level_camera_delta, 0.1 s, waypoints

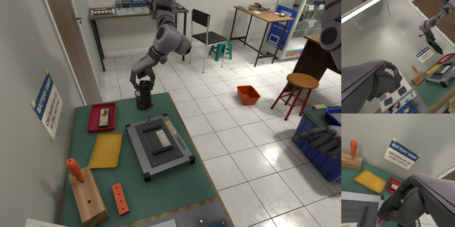R -112 435 660, 2 100 -3, -100 2 4, 35, tips 14 18 124, 22 68 126, 5 69 126, -12 43 56, -28 40 50. L 394 445 342, -68 73 -8, 73 68 8, 0, tips 33 -78 95, 26 -110 121, 5 -40 64, -11 -38 59, -27 -36 55. Base. Camera 688, 0 66 75, 100 0 0

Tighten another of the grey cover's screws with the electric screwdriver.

R500499500500500500485t505543484i498477492m500479491r500500500l500500500 L499500500501500500500t500500500i500499500m500500500r500501501l500500500 B501500500
